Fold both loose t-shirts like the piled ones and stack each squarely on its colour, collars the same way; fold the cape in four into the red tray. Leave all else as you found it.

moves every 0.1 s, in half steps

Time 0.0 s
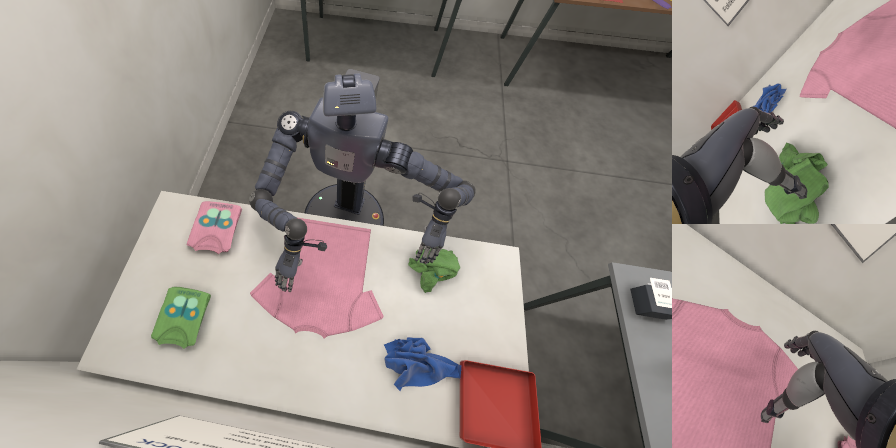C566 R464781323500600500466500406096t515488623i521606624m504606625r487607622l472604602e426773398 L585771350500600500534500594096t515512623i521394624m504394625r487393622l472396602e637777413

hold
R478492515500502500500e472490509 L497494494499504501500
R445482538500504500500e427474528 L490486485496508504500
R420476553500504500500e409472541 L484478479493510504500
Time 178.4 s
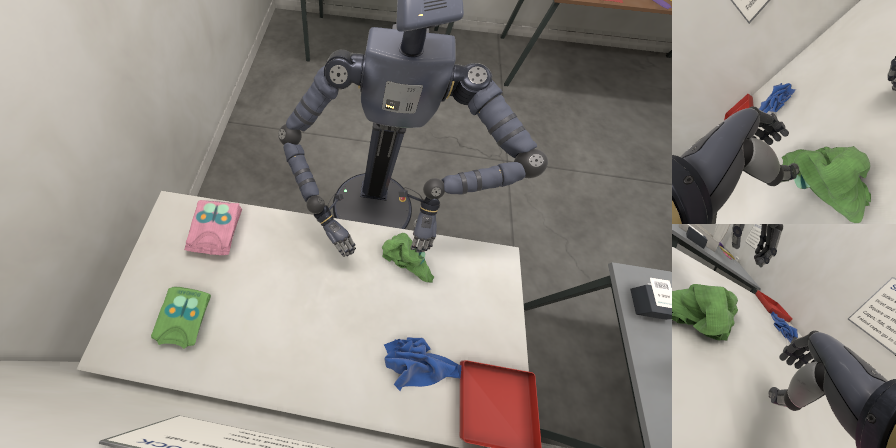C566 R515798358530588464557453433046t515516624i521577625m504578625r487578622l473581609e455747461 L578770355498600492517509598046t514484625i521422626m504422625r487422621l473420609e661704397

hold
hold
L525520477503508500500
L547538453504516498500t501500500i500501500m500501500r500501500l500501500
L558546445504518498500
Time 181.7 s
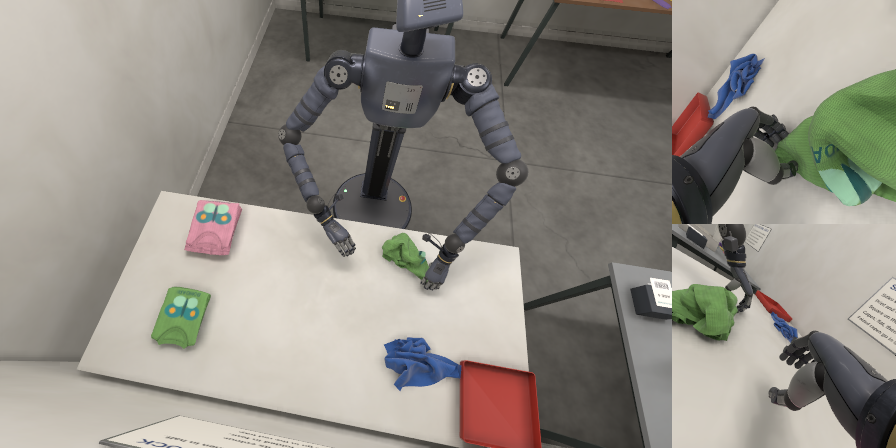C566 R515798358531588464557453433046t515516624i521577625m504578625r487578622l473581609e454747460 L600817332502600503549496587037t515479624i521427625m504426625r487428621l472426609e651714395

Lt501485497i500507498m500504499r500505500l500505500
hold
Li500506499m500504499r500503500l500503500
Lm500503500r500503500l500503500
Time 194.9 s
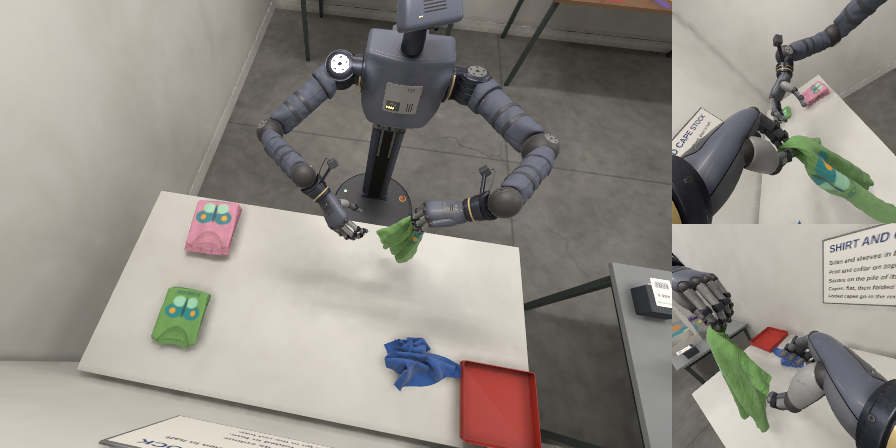C566 R523709346578563504513490401060t515509624i521584625m504585625r487585622l473588609e444712432 L563694340474596502596526492002t517460623i521443625m505443624r487447622l473445609e650676389

R548480482510494490500t500496500i500504500m500504500r500504500l501500500e534494458
R548486482510494490500l500501500
R549490480508494488500t500496500i500504500m500504500r500504500l500504499
R548494482510494490500l500504499
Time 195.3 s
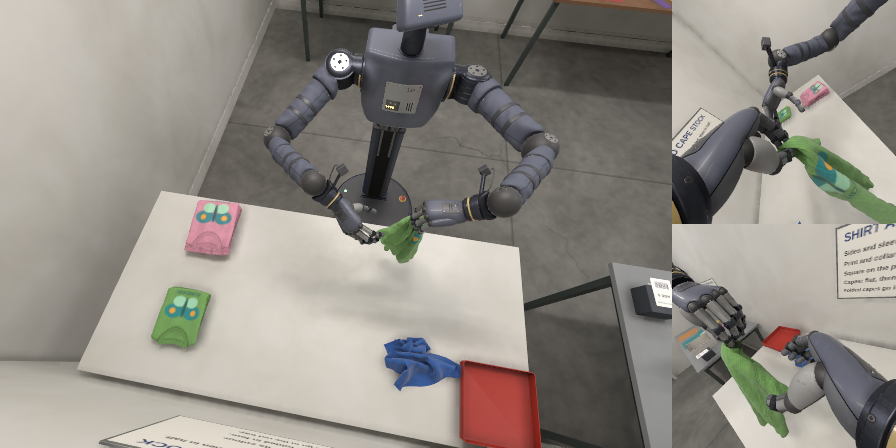C566 R534705342582556512518496402068t515505624i521589625m504589625r487589622l473590609e451711424 L563694340474596502596526492002t517460623i521443625m505443624r487447622l473445609e650676389

R543496483508494491500t500496500i500504500m500504500r500504500l500504498
R542496485507494490500
R541502489
R539510496501500499500
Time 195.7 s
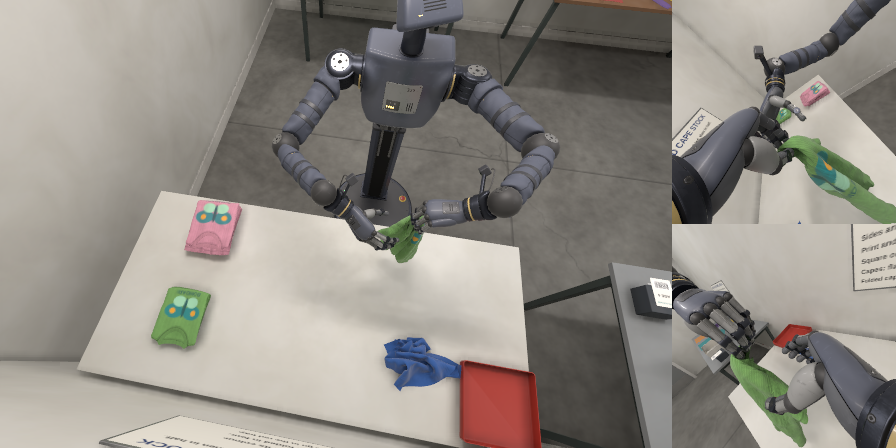C566 R544705339585550519522500402075t515502624i521592625m504593625r487593622l473591608e459712418 L563694340474596502596526492002t517460623i521443625m505443624r487447622l473445609e650676389

R543518504
R544524511
R543530516
R539532517
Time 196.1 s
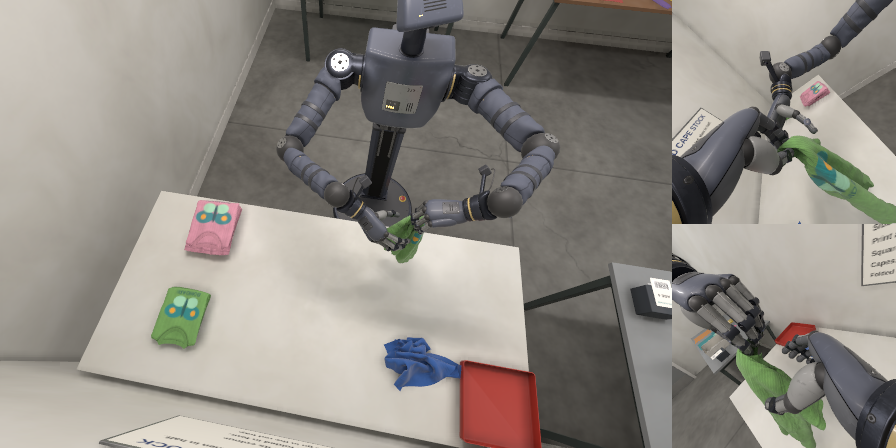C566 R553710341584550518521500402076t515502624i521592625m504593625r487593622l473591609e462715417 L563694340474596502596526492002t517460623i521443625m505443624r487447622l473445609e650676389

R524522512
hold
hold
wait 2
R499500501
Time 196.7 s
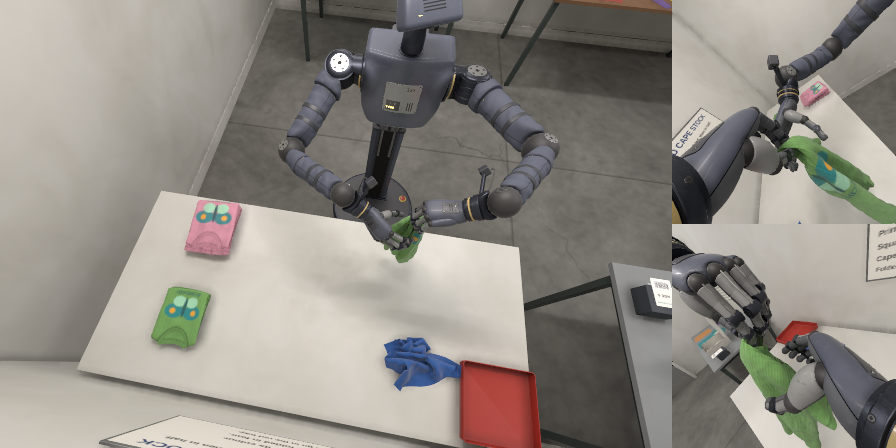C566 R556712342585550518521500402076t515502624i521592625m504593625r487593622l473591609e463716417 L563694340474596502596526492002t517460623i521443625m505443624r487447622l473445609e650676389

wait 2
R499500501t501501500i500499500r500497500l499501500
R499500501500502500500t501506500i500496500m500498500r500495500l499499500
Rt500504500m500496500r500497500
R501500501500502500500t500504500m500498500r500495500l500497501
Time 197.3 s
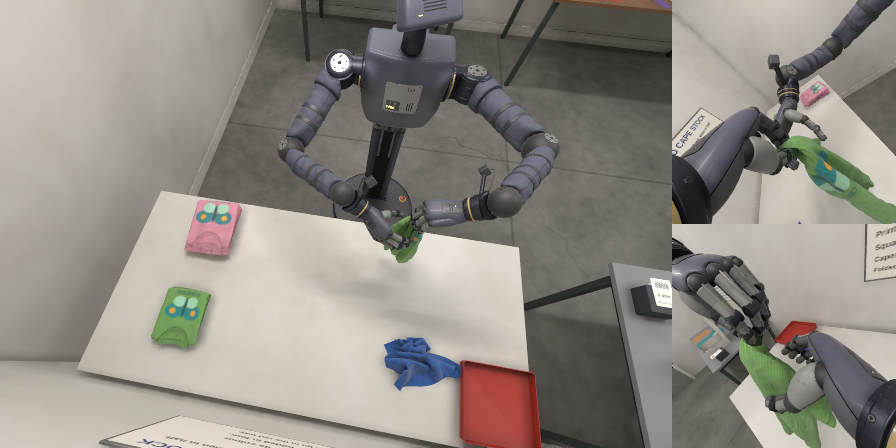C566 R555712342585550517520500402070t515505624i521589625m504591625r487589622l472590609e462717418 L563694340474596502596526492002t517460623i521443625m505443624r487447622l473445609e650676389

Rt500508500i500495500m500497500r500496500l500497500
R499500501500502500500t500505500i500494500m500495500r500495500l500495500e493494502
R499500501t500505500i500494500r500495500l500496500
R500498500500502500500t500504500i500494500m500495500r500495500l500496500
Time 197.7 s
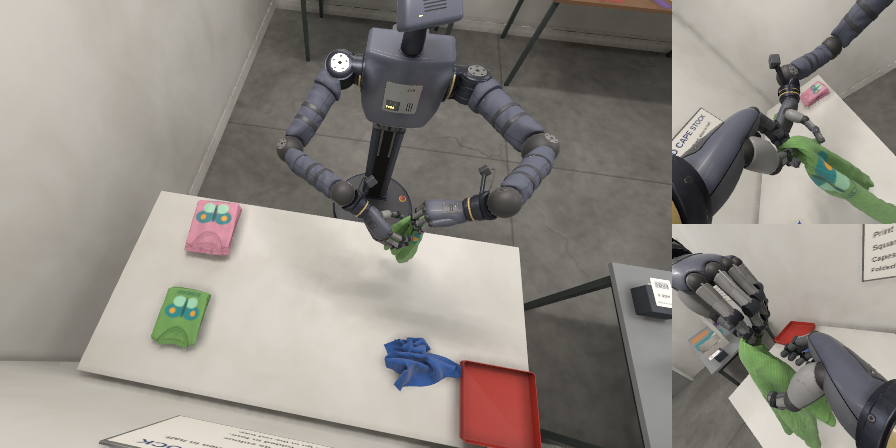C566 R555713343585550516519500402059t515511624i521583625m504586625r487584622l473585609e462716418 L563694340474596502596526492002t517460623i521443625m505443624r487447622l473445609e650676389

R500498500500504500500m500495500r500495500l500497500
Rt500504500i500495500m500495500r500495500l500495500
R499500501500502500500t500504500i500496500m500495500r500496500
R500500503500502500500t500504500i500495500m500495500r500495500l500495500
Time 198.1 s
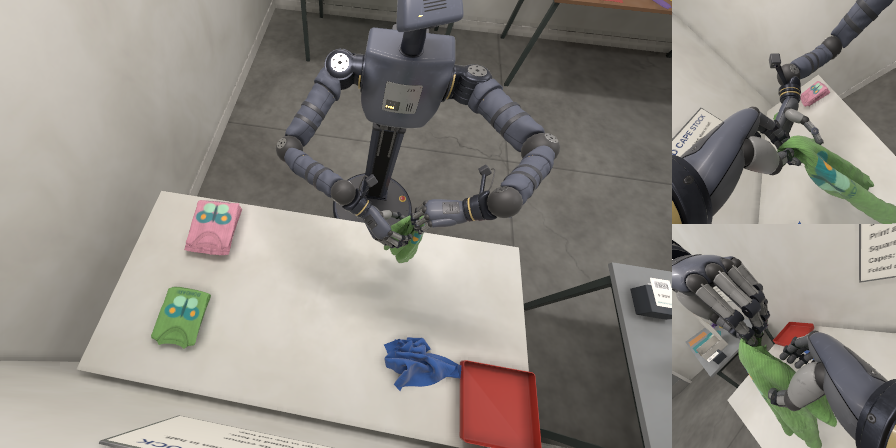C566 R555712342585550515517500401048t515515624i521578625m504580625r487578622l472580609e461716418 L563694340474596502596526492002t517460623i521443625m505443624r487447622l473445609e650676389

R500500500500502500500t500504500i500496500m500495500r500496500
R500500500500502500500t500504500i500495500m500495500r500495500l500495500
R500500500500502500500t500504500i500496500m500495500r500496500l500496500
R499500501500502500500t500504500i500496500m500495500r500495500l500495500
